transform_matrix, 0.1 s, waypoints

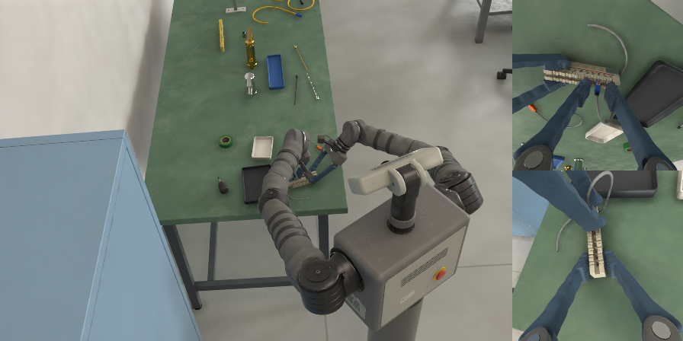R 645 -181 23, 20 68 -70, 96 -28 0, 19. L 668 -114 60, 25 -7 -97, 29 96 0, 24. Camera -597 711 1758, 60 -31 -74, -56 -82 -10
right matrix: 0.202 0.959 0.199 0.645 0.675 -0.283 0.682 -0.181 0.710 -0.003 -0.704 0.023; gripper: 0.019
left matrix: -0.926 0.287 0.246 0.668 0.277 0.958 -0.074 -0.114 -0.257 0.000 -0.966 0.060; gripper: 0.024

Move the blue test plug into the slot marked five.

right matrix: 0.205 0.958 0.202 0.645 0.674 -0.288 0.681 -0.181 0.710 -0.003 -0.704 0.011; gripper: 0.000
left gripper: 0.000
